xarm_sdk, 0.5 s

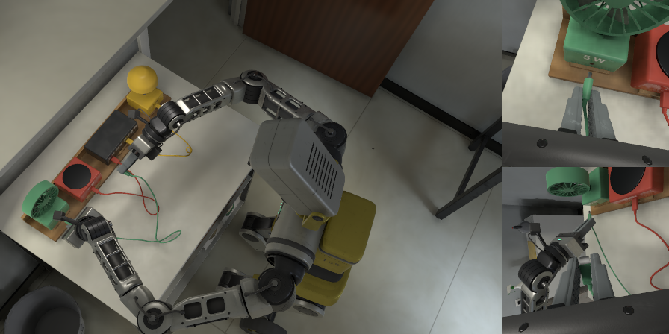R 561 46 220, 38 72 -57, 5 -64 -77, 15. L 658 219 68, 57 -10 -82, -17 -99 0, 10. Base. Camera 167 491 1516, 5 -42 -91, -93 -36 12
right.set_servo_cartesian([561.0, 46.1, 220.3, -126.6, -16.0, -16.3])
right.set_gripper_position(114)
left.set_servo_cartesian([658.0, 219.3, 67.8, 179.7, -35.3, -9.4])
left.set_gripper_position(74)
base.move(0.0, 0.0, 0.0)

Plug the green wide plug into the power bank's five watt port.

right.set_servo_cartesian([560.7, 46.0, 220.7, -126.7, -16.0, -16.3])
right.set_gripper_position(0)
left.set_servo_cartesian([674.9, 213.1, 37.1, 179.7, -35.4, -9.4])
left.set_gripper_position(4)
